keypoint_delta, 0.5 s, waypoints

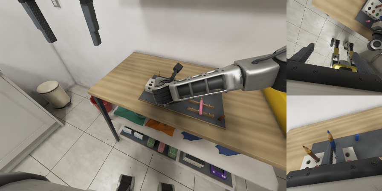R 144 319 410, 38 37 84, 91 0 -41, 10. L -168 80 265, 0 100 0, 99 0 -15, 110. Base. Camera 419, 0 73 69, 100 0 0

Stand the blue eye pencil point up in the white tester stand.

R500524500509500496490500505 L500500500 B500500500
